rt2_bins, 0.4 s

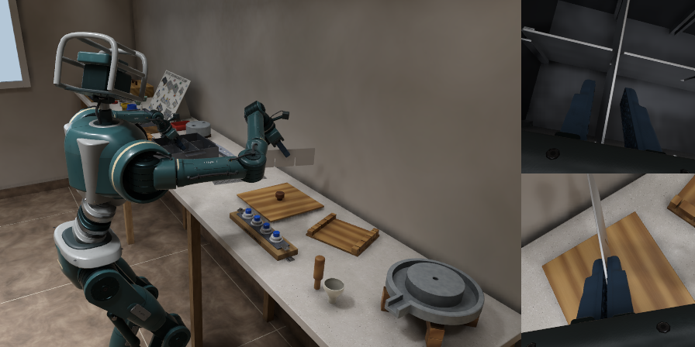R 635 -170 220, 56 -25 -79, -41 -91 0, 2. L 554 517 56, 60 -6 -80, -10 -100 0, 27. Base. Camera -389 -1299 777, 58 72 -39, 79 -61 4

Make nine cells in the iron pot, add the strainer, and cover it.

0 128 128 128 128 128 128 255 130 128 146 128 128 128 193 128 128 128
